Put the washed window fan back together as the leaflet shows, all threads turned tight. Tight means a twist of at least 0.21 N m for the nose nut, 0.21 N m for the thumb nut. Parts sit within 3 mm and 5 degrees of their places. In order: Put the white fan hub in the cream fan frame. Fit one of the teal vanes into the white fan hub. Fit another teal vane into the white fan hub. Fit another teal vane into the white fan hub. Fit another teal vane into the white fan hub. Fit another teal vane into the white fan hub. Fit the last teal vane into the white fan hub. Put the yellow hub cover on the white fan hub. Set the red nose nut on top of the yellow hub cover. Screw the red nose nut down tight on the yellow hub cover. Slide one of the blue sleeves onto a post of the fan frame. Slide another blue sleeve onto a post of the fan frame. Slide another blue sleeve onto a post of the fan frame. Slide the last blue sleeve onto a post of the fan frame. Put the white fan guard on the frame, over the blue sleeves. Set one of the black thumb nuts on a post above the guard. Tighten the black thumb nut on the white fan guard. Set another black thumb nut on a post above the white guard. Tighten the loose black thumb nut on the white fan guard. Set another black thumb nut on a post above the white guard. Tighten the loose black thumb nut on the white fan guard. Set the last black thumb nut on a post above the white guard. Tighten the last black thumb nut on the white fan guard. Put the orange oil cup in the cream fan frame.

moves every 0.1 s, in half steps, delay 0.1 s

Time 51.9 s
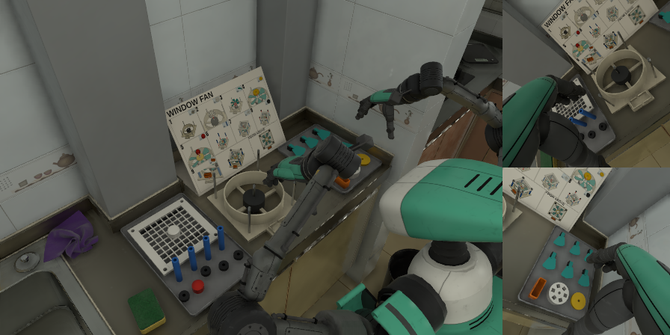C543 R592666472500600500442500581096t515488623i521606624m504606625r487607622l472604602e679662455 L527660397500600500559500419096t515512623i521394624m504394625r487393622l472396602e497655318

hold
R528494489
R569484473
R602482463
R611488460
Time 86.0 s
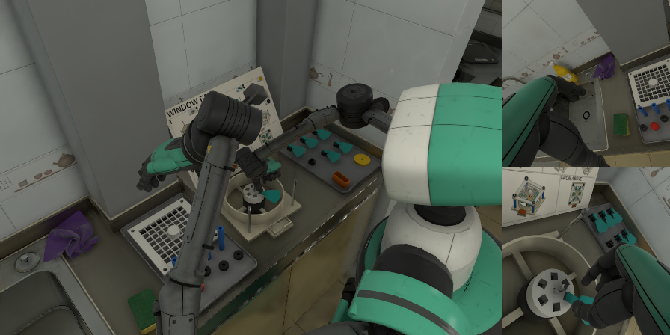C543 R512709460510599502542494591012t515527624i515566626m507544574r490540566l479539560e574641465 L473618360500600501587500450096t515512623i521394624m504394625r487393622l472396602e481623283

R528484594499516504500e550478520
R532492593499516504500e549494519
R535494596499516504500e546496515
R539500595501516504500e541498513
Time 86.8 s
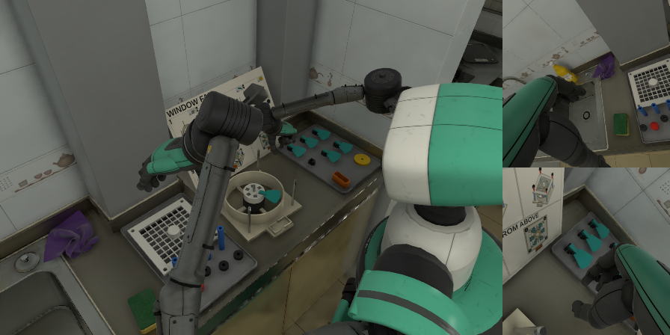C543 R528708500504600499563498578012t515527624i515566626m507544574r490540566l479539560e593639471 L474618361500600501587500450096t515512623i521394624m504394625r487393622l472396602e481623283

R556532581501516504500e530508503
R557536577501516504500e528512502
R552540570501516504500e519516501
R532530543
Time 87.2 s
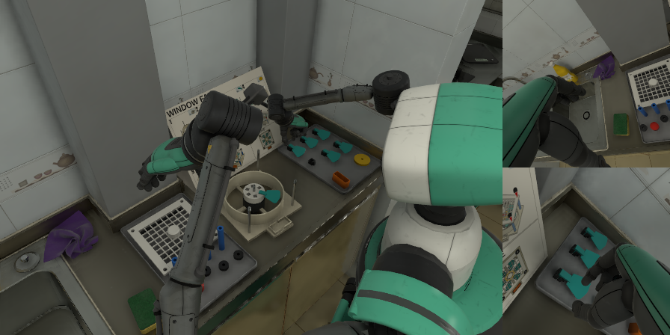C543 R538714515501600499571500571012t515527624i515566626m507544574r490540566l479539560e597641472 L474618361500600501587500450096t515512623i521394624m504394625r487393622l472396602e481623283

R513514515
R502504499
hold
hold
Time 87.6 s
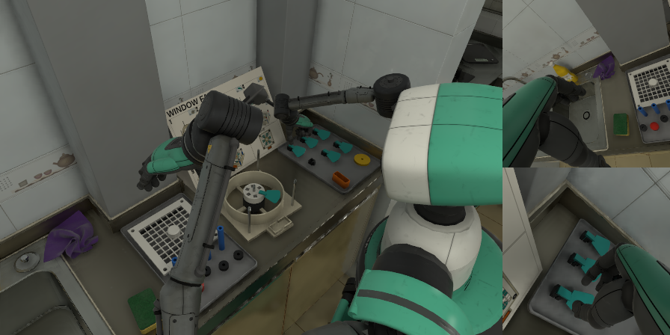C543 R543719521500600499574500568012t515527624i515566626m507544574r490540566l479539560e598642472 L474618361500600501587500450096t515512623i521394624m504394625r487393622l472396602e481623283

hold
R490508509500502500500
R482518518
R484528515
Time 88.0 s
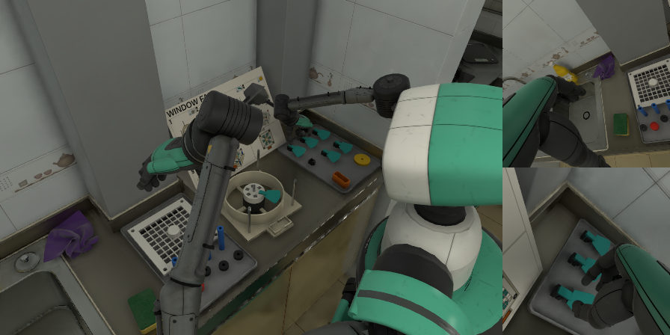C543 R542719521500600500574500567012t515527624i515566626m507544574r490540566l479539560e597643472 L474617361500600501587500450096t515512623i521394624m504394625r487393622l472396602e481623283

R490532509
R497530503
R500522500
hold
